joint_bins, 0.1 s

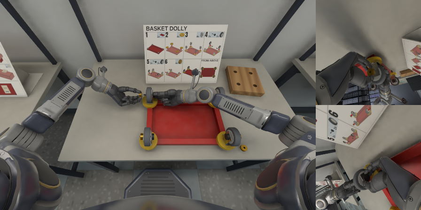R joints 50 61 -104 91 101 -27 95, 493 10 85, 1 100 0, 50 -1 -87, 21, tips 15 26 124, 24 61 126, 6 63 125, -10 40 66, -22 39 59. L joints 53 57 -83 74 109 -78 108, 490 94 86, 0 -100 -1, 17 -1 98, 19, tips 15 -29 124, 23 -63 126, 6 -61 125, -10 -43 56, -22 -42 51. Torso joints 551. Base. Head 0 57. Camera 104 0 598, 54 0 -84, 0 -100 0

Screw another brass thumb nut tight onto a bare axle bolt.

128 128 128 128 128 128 128 10 128 129 127 128 127 128 128 128 127 128 128 128 128 128 128 128 128 128 128 128 128 128 9 128 128 128 128 128 128 128 128 128 128 128 128 128 128 128 128 128 128 128 128 128
